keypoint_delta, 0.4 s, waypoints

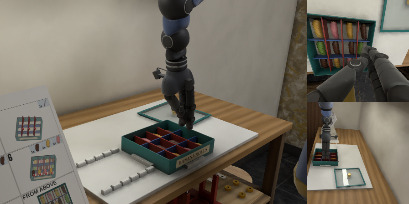R 102 439 1041, 13 98 13, 68 -18 71, 0, tips 0 29 172, 15 28 190, -15 29 191. Base. Camera 533, 2 34 94, 100 -5 0

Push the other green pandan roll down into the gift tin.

R486513501515499483514500484t500514487i500481496m500492500 B500500500
